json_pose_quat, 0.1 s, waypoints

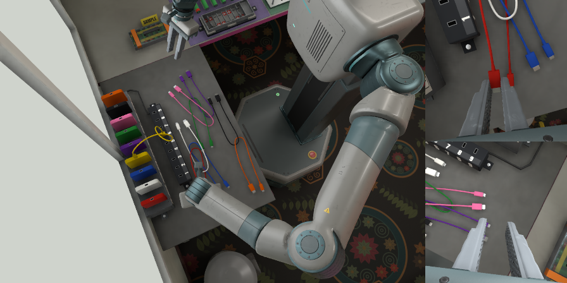R 458 -275 168, 32 11 -94, 32 -95 0, 31. L 583 241 65, -1 -7 -100, -98 19 -1, 16. Base. Camera 609 388 1226, -12 -27 -96, -91 42 0
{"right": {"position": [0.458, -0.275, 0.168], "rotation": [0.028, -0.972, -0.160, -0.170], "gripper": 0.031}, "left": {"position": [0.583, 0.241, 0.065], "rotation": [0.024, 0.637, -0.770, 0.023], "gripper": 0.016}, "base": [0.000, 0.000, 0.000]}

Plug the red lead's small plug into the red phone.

{"right": {"rotation": [0.029, -0.972, -0.159, -0.170]}, "left": {"position": [0.564, 0.207, 0.109], "rotation": [0.084, 0.676, -0.728, 0.078], "gripper": 0.000}, "base": [0.000, 0.001, 0.000]}
